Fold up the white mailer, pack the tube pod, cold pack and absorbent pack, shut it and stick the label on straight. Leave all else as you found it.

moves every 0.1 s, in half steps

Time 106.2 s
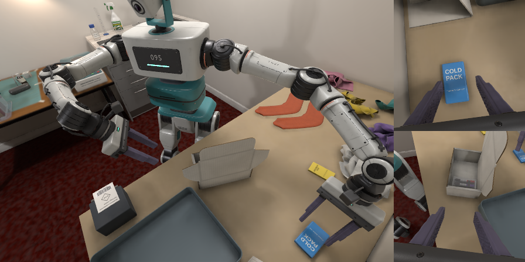C545 R453622345557581512520500402062e367570396 L579658289468592479443499582071e583580376

L511538482499500498500
L497540487
L492536490
L493522494
hold
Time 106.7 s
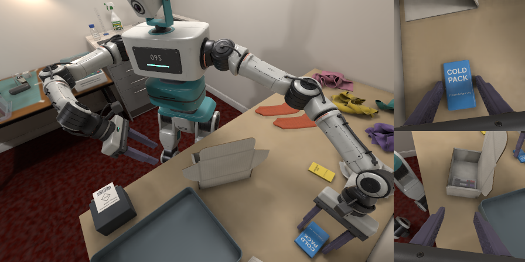C545 R453622345557581512520500402062e367570396 L578667286469593479443500582071e578586371

hold
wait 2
L500500500500500500497
hold
hold
L500500500500500500497
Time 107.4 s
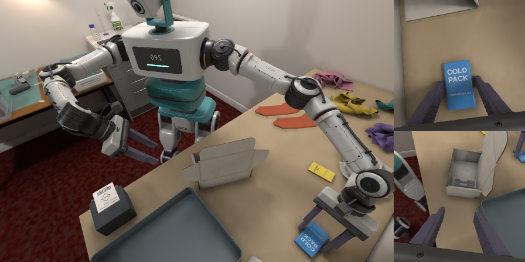C545 R453622345557581512520500402062e367570396 L578667287469593479443500582065e578586371

hold
L500500500500500500497
hold
L500500500500500500497
hold
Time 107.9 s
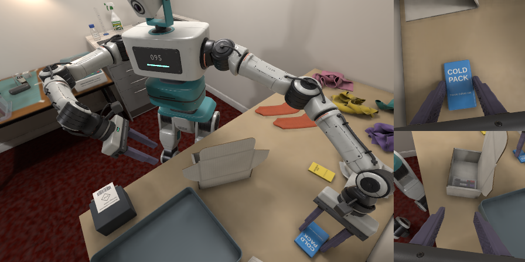C545 R453622345557581512520500402062e367570396 L578667287469593478443500582059e578586371

L500500500500500500497
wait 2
L500488500
L500468500
L480448499500494500500
L442436502500484500500
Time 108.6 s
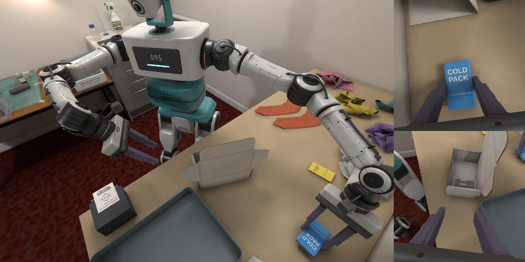C545 R453622345557581512520500402062e367570396 L576660286470593478441500581058e580583373

L413434503500478500500
L396440503500476502500
L390446501500472502500
L388448503501468502500
L390446503501466502500
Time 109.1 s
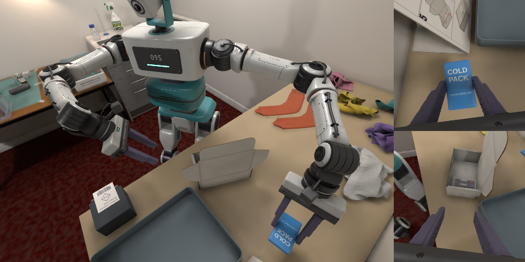C545 R453622345557581512520500402062e367570396 L549644286477593471423501563058e585577378

L390444503501464502500e482492473
L392442502500464502500e472492462
L392442502500468502500e462500453
L392444504501474502500
L390446503502480500500
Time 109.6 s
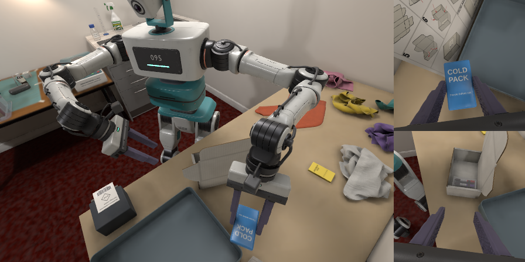C545 R453622345557581512520500402062e367570396 L521629287486593465408501539058e576576367

L410458504502486500500
L456478503500492502500
hold
hold
hold
